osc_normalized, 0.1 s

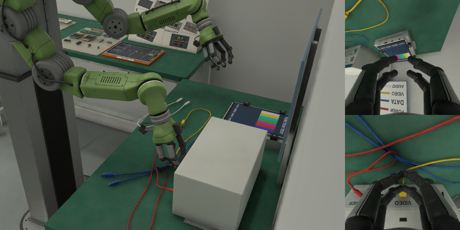R 540 -143 40, 36 0 -93, -1 100 -1, 0, tips 18 -2 145, 18 6 148, -18 4 145, -18 -4 145. L 539 296 196, 62 -25 -74, 37 93 0, 20, tips 18 18 146, 18 -18 146, -18 -18 146, -18 18 146. Base. Camera 860 -959 769, -32 78 -54, 91 40 3

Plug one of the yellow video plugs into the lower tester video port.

[-0.023, 0.001, 0.000, 0.000, 0.000, 0.000, 1.00, 0.000, 0.000, 0.000, 0.000, 0.000, 0.000, 0.000, 0.000, 0.000, 0.000, 0.000, 0.000, 0.000, 0.000, 0.000, 0.000, 0.000, 0.000, 0.68, 0.000, 0.000, 0.000, 0.000, 0.000, 0.000, 0.000, 0.000, 0.000, 0.000, 0.000, 0.000, 0.000, 0.000, 0.000]
